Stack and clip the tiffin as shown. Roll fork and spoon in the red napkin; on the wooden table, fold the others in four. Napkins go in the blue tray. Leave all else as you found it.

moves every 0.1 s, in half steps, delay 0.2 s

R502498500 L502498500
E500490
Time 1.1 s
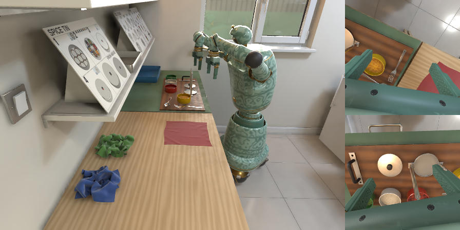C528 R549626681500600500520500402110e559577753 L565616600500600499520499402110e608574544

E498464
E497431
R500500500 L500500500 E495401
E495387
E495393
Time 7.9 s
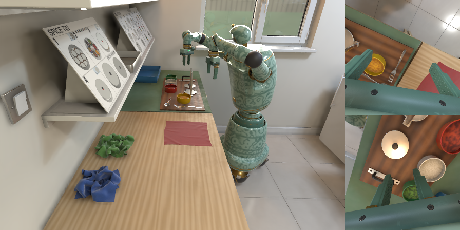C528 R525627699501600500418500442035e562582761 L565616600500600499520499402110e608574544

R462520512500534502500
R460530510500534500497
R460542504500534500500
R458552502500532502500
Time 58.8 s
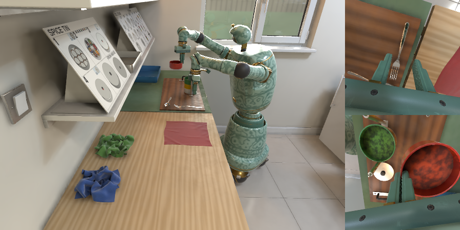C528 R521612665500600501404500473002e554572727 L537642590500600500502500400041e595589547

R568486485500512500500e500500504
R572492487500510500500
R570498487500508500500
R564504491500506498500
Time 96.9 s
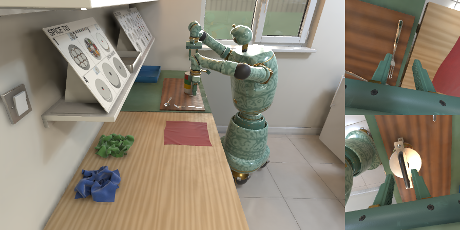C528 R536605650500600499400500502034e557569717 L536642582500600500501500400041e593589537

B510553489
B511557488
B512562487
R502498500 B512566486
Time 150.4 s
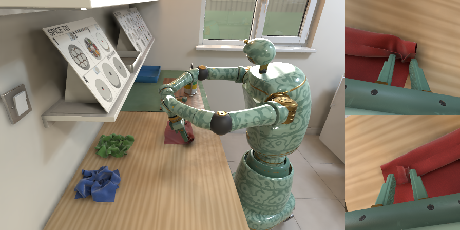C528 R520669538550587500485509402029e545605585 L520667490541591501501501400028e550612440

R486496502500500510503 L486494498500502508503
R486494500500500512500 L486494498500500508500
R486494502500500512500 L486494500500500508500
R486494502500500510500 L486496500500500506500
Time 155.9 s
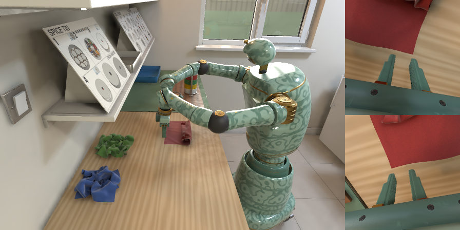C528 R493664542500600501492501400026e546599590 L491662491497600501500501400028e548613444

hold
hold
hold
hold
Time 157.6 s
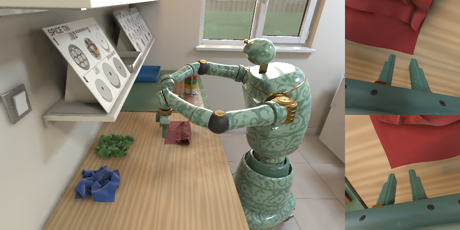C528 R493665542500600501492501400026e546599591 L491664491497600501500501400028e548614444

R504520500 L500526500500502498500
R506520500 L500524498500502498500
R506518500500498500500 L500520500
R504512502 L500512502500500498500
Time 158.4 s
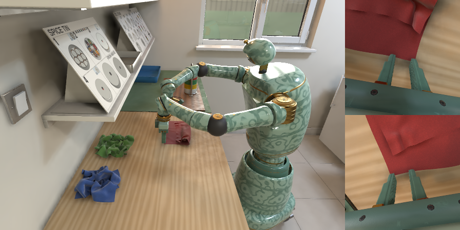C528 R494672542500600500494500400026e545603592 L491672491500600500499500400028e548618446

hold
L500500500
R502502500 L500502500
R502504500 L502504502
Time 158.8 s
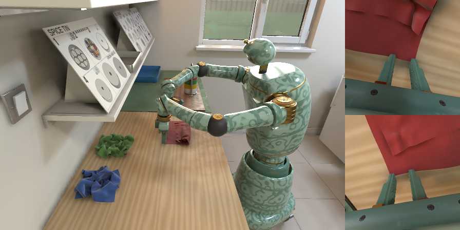C528 R494672542500600500494500400026e545603592 L491672491500600500499500400028e548618446

R500506500 L502506500
R500504500 L502506500
R502506498 L500506500500500500497
R502506500 L500506500500500500496
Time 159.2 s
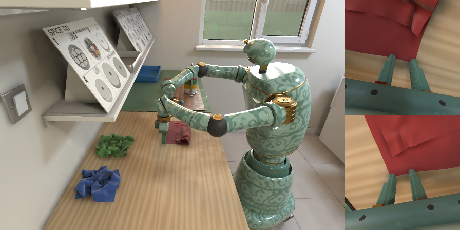C528 R494673542500600500494500400026e545603592 L491672491500600500499500400028e548619446

R500506500 L502506500500500500490
hold
R500506500 L502506500500500500510
hold
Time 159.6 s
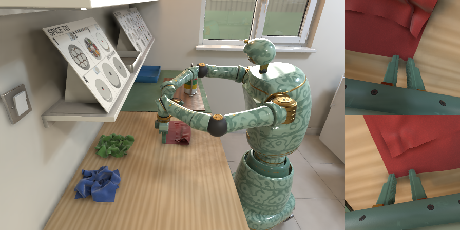C528 R494674542500600500494500400026e545604592 L491672491500600500499500400017e548619447

R500504500
R500504500500500500497 L500506500500500500496
R500504498
R500504498500500500496 L500504502500500500496
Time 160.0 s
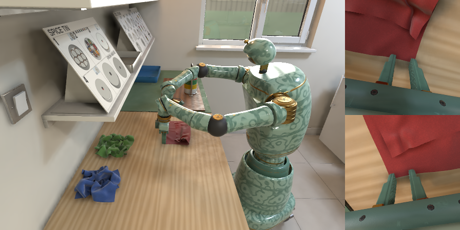C528 R495674542500600500494500400025e545604592 L491672491500600500499500400027e548619447

R500504496 L500504504
R500504496500500500496 L500506504500500500496
L500506504
R500504498500500500496 L500504504502500500496
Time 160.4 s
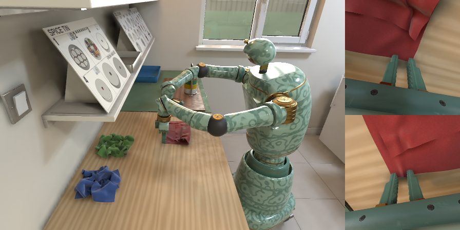C528 R494674542500600500494500400015e545604591 L491672492500600499499499400015e547619447

R500504496
R500506496498500500497 L502506502500500500497
R500504496 L502506504
R500504496500500500495 L500506506500500500495
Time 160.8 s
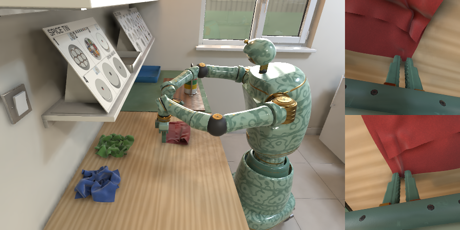C528 R494674541500600500494500400006e545604591 L491672492500600500499500400006e547619447

R500504494 L500506504
R500506496 L500506504
hold
R500504498
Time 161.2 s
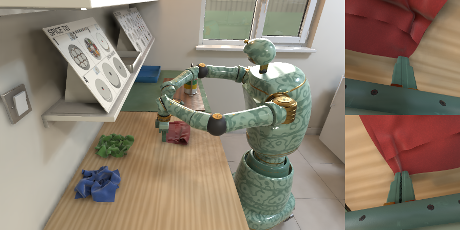C528 R494674540500600500494500400002e545604590 L491672493500600500499500400000e547619448

hold
hold
hold
hold
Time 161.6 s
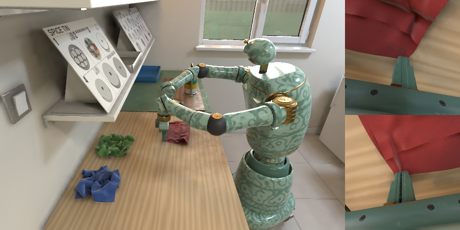C528 R494674540500600500494500400002e545604590 L491672493500600500499500400000e547619448

hold
R500504502500500500510 L500504498500500500508
R500504504500500500511 L500504496500500500513
R500502506 L500504494
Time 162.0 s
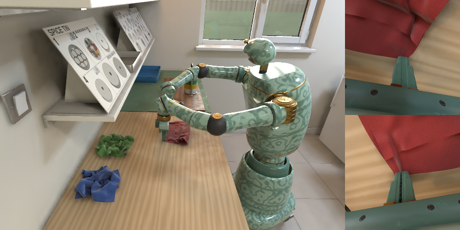C528 R494674540500600500494500400013e545604590 L491672493500600500499500400013e547619448

R500502506500500500507 L500504494500500500507
R500502506 L500504494
R500502506500500500507 L502504492500500500506
R500504506 L502504492
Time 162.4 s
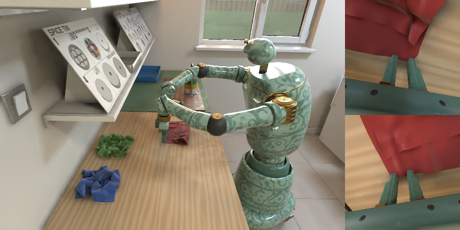C528 R494674541500600500494500400027e545604591 L491672492500600500499500400026e547619448

R500504506 L500504492
hold
hold
hold
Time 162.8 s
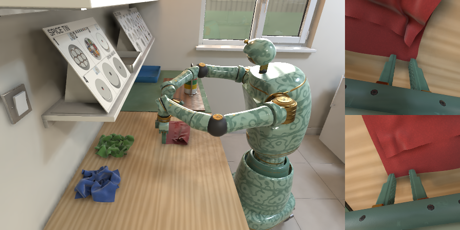C528 R494674542500600500494500400026e545604591 L491672491500600500499500400026e548619447

R500498504 L500498498
R500492504 L500492498
R500482502 L500482498
R504472498500500502503 L504472500500500500503
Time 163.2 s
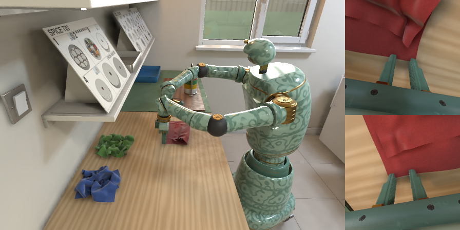C528 R494673542500600500494500400027e545603592 L491672491500600500499500400026e548619447

R510468496500500502503 L508468502
R514468494 L514468502
R522474492 L524474502
R528480489500500500504 L530478501
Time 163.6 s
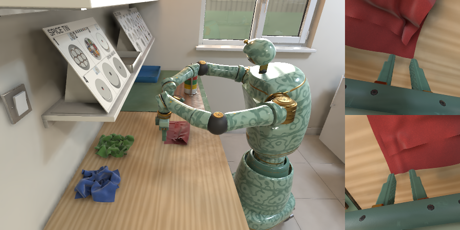C528 R496667542499600500494500400027e546600593 L492666491500600500499500400029e548615445

R534484487 L536484503
R536488485 L540486503
R534488485 L538488503
R530490487 L532488501
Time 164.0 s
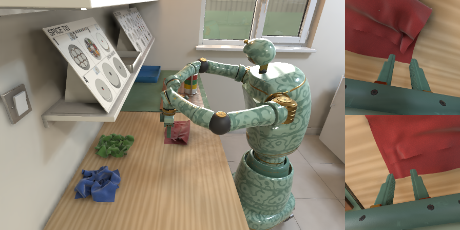C528 R502664539499600500494500400031e546596596 L499662492500600500499500400029e549613440

R522494492 L522492504
R514496496 L514496502
R506496498 L508498500
hold
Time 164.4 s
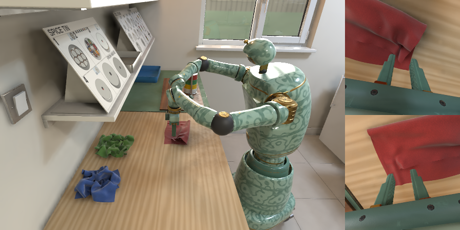C528 R507662537499600500494500400031e547595597 L504661492500600500499500400029e550611438

hold
R502500500
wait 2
R502502500 L500502500
R502506500 L498506502500500500503
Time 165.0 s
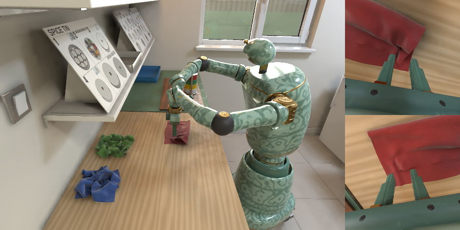C528 R507662537499600500494500400031e547595597 L504661492500600500499500400029e550611437

R500512500 L498510502
R500516502 L498516500
R502520502 L496520500
R502524502 L494522502
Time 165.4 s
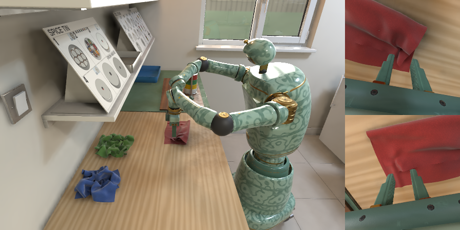C528 R507665537500600500494500400031e547596597 L504664492500600500499500400032e550613438

R502526500 L494524502
R502524500 L494524500500500500503
R502522500 L494522500
R502518502 L496518502
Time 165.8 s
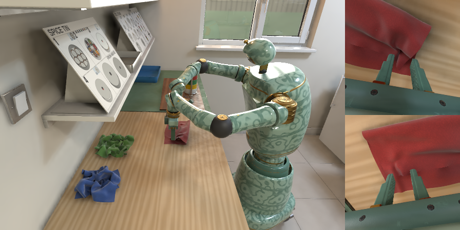C528 R507671537500600500494500400031e546599597 L502669493500600500499500400035e550616439

R502512502 L498514502
R502508500 L498506500
L500502500
hold
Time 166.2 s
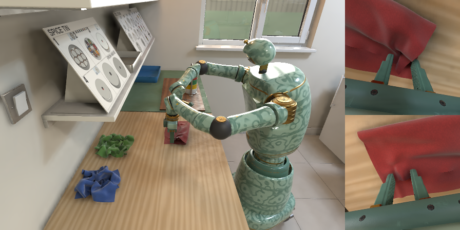C528 R507673537500600500494500400031e546601597 L501671493500600500499500400035e550618440

hold
hold
R500500500500500500496 L502498500500498500491
hold
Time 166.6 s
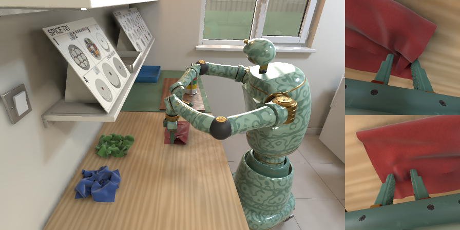C528 R507673537500600500494500400031e546601597 L501672493500600500499500400035e550618440

hold
hold
hold
hold
hold
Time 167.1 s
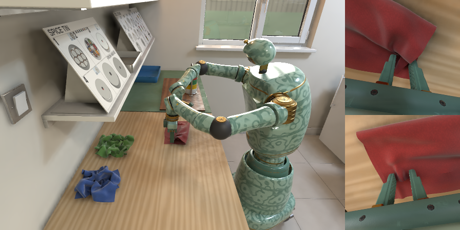C528 R507673537500600500494500400027e546601597 L501672493500600500500500400026e550618440

hold
hold
hold
hold
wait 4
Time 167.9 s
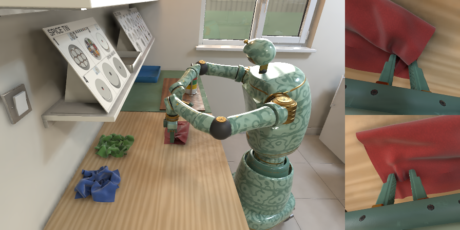C528 R507673537500600500494500400027e546601597 L501672493500600500500500400026e550618440

hold
hold
hold
hold
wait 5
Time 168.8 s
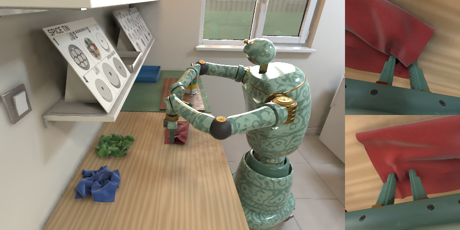C528 R507673537500600500494500400027e546601597 L501672493500600500500500400026e550618440

hold
hold
hold
hold
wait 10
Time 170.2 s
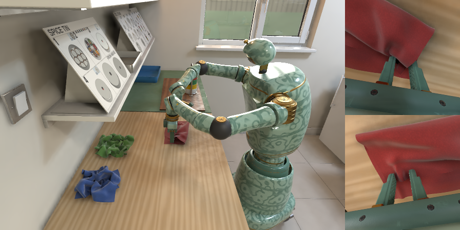C528 R507673537500600500494500400027e546601597 L501672493500600500500500400026e550618440

hold
hold
hold
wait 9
R502498500500500500494 L500498500500500500494
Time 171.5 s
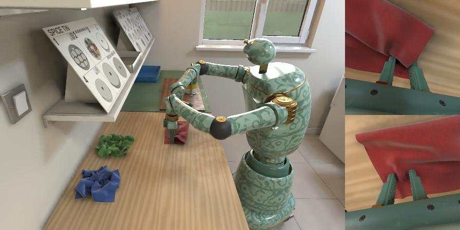C528 R507673537500600500494500400027e546601597 L501672493500600500500500400026e550618440

hold
hold
hold
hold
L502500500
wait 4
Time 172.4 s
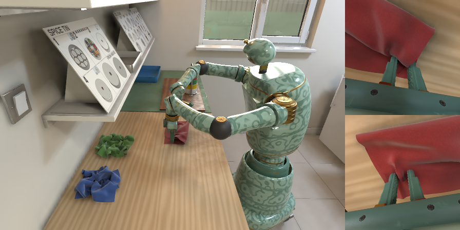C528 R507673537500600500494500400021e546601597 L501672493500600500500500400020e550618440

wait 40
R502500500500500500494 L502498500500500500494
hold
hold
R500500500500500500497
hold
hold
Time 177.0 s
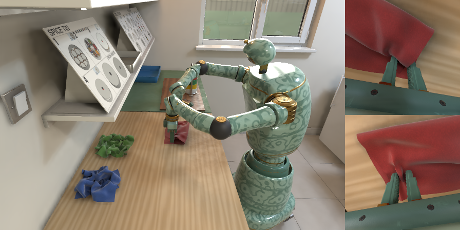C528 R507673537500600500494500400012e546601597 L501672493500600500500500400014e550618440

R502498500500500500497 L500498500500500500495
hold
L500498500500502502497
hold
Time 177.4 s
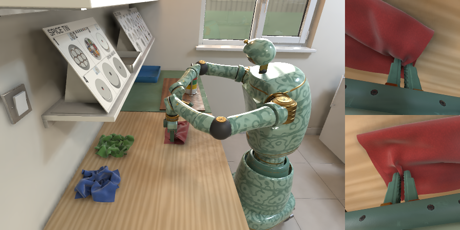C528 R507673537500600500494500400008e546601597 L501672493501600500500500400008e550618440

L502500500500500500503
R500500502
L502498500500500500495
L502498500
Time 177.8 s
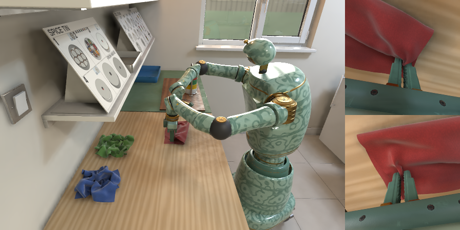C528 R507673537500600500494500400008e546601597 L501672493500600500499500400008e550618440

hold
hold
hold
hold
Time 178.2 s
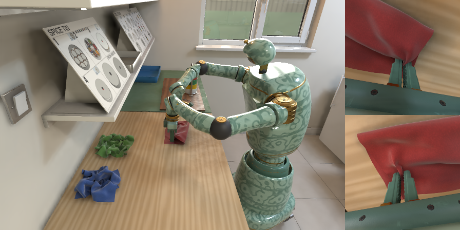C528 R507673537500600500494500400008e546601597 L501672493500600500499500400005e550618440

hold
hold
hold
hold
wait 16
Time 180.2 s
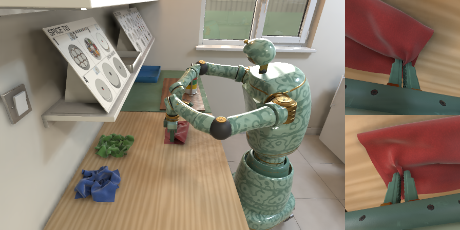C528 R507673537500600500494500400008e546601597 L501672493500600500499500400005e550618440

hold
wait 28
R502496500 L502496500
R504494500 L502494500
R504490500 L502488500
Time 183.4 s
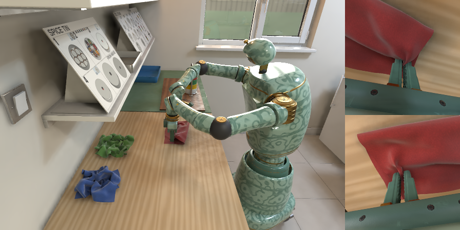C528 R507673537500600500494500400008e546601597 L501672493500600500499500400005e550618440

R504486500500500500495 L504484500
R506480500 L506482500
R506478500 L506480500
R506480500 L506480500
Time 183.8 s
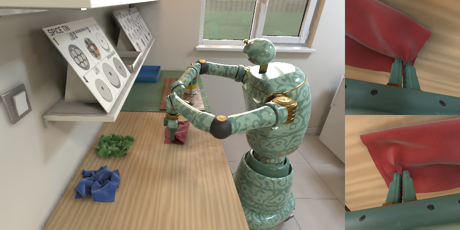C528 R508670537500600500494500400004e546599597 L502668493500600500499500400005e550616439

R506484500 L506482500
R504488500 L504488500
R502492500 L502492500
hold
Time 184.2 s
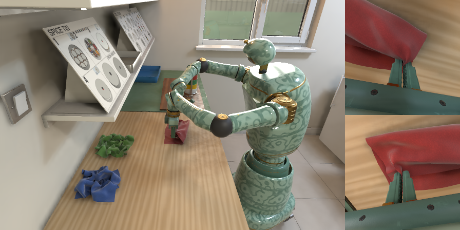C528 R509667537500600500494500400004e546597598 L503665493500600500499500400005e550614439

hold
hold
hold
hold
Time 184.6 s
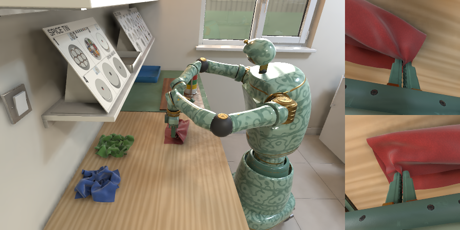C528 R509667537500600500494500400004e547597598 L503665493500600500499500400005e550614439

hold
hold
R504494500500500502500 L504496500
R508490500 L508492500
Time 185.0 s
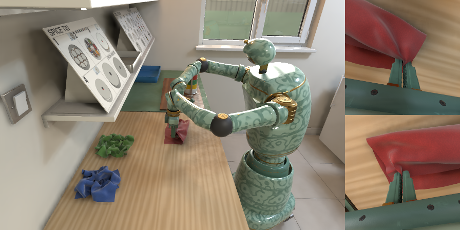C528 R509667537500600500494500400004e547597598 L503665493500600500499500400005e550614439

R512486500500500504500 L514486500500500502500
R516482498500500504500 L518482500500500504500
R522476498500500506500 L522476500500500504500
R524474500500500506500 L526474502500500504500
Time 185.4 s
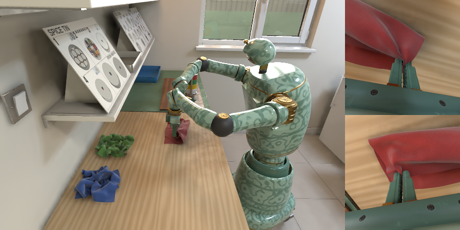C528 R511665537497600500494500400004e547595600 L505663493498600500499500400005e551612437

R526476500500500506500 L528474499500500504500
R528478499502500506500 L530476499502500506500
R528480497502500508500 L532482499502500506500
R530484497500500508500 L534484499500500506500
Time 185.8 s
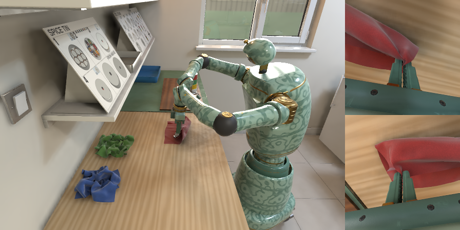C528 R516660537492600500494499400004e549591602 L511658493494600500499500400005e553609433

R532488499500500510500 L534486501500500506500
R532488501500500510500 L534488501500500506500
R532490499500500510500 L536490499500500506500
R532492499500500508500 L536490499500500506500
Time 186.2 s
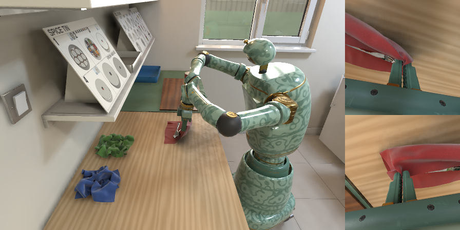C528 R522657537485599500494499400004e550588605 L518655493489599500499500400005e555607428

R532494501502500508500 L534494499500500506500e510498484
R534498501502500508500 L534498499500500506500e508502488
R534504499500500510500 L536502499500500508500e508506488
R534508499500500510500 L536506499500500508500e510502484
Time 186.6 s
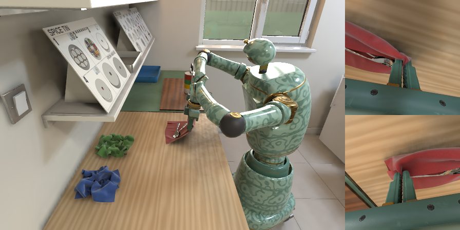C528 R530656537478598500494499400004e551585607 L526654493483599500499500400005e557606425

R534510499500500508500 L536510499500500506500e508502488
R534510499500500508500 L534510499500500506500
R534512499500500508500 L534512499500500506500
R532512499500500508500 L534512499500500506500
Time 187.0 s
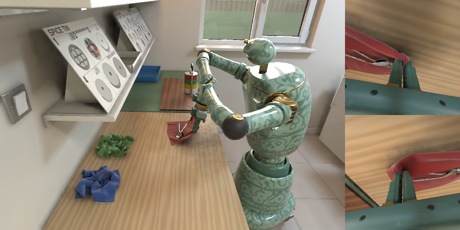C528 R537658537471596500494498400004e551585607 L533656493478598500499500400005e559607423

R532516499500500508500 L532516499500500506500
R530518499500500508500 L528518499500500506500
R526522500502500506500 L524522500500500506500
R524526500502500506500e492514482 L524526500500500506500
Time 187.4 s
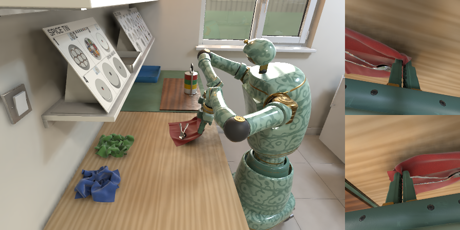C528 R543662537466594500494498400004e551585604 L539660493473596500499500400005e560608421

R524528500500500508500e492516482 L522528500500500504500
R522526500500500508500e492516482 L520526500500500504500
R520524500500500506500e494512480 L520524500500500504500
R518520500500500504500e494510486 L518522500500500506500
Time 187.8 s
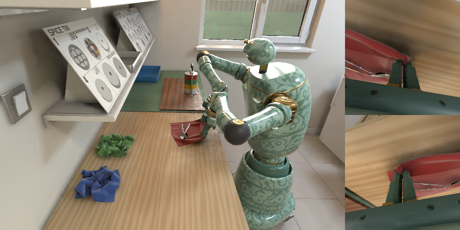C528 R548667537462592500495498400004e549588600 L543665493470596500499500400005e560611421

R514514500500500504500 L512516500
R508508500 L508510500
R504504500
hold
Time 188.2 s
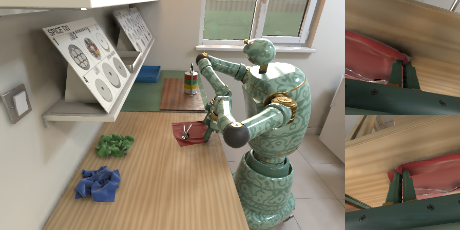C528 R550670537459591500494498400004e548590598 L546669493468595500499500400005e560614421

hold
hold
R502498500500500500508 L502498500500500502508
hold
R502498502500500500510 L502500498500500500510
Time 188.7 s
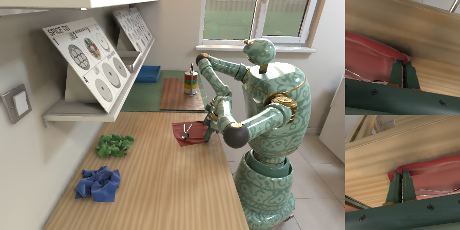C528 R550670537459591500494498400004e548590597 L546669493468595500499500400006e560614421

R502500502500500500504 L502500496500500500503
R502500502
R504498502 L504498498500500500508
R504498504500500500514 L504498496500500498514
